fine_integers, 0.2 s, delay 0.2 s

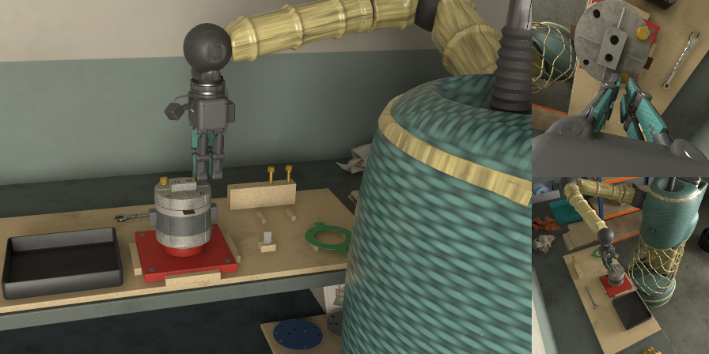R 645 -65 178, 0 1 -100, 92 -39 0, 12. Base. Camera -247 658 642, 66 -65 -38, -69 -72 3
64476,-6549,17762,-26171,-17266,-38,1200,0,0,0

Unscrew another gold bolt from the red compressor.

65200,-6722,17831,-22842,-21516,-116,722,9,2,1
